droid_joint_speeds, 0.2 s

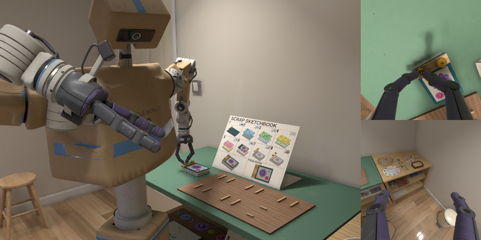R joints 75 124 -39 139 -45 22 -162, 317 -412 481, 80 28 -53, 40 -91 13, 126, tips 0 -74 146, 0 74 147. L joints 32 107 -133 91 10 12 -65, -80 647 54, -1 1 -100, 83 56 0, 5, tips 0 11 145, 0 -11 146. Torso joints 584. Base. Camera 531 -808 597, -39 90 -20, 92 39 -3

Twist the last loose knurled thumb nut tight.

[0.01, 0.00, -0.03, 0.01, 0.01, -0.01, -0.01, 0.00, 0.000, 0.000, 0.000, 0.000, 0.000, 0.000, -0.40, -0.12, 0.14, -0.05, 0.29, -0.01, -1.89, 1.00, 0.000, 0.000, 0.000, 0.000, 0.000, 0.000, 0.004, 0.000, 0.000, 0.00]
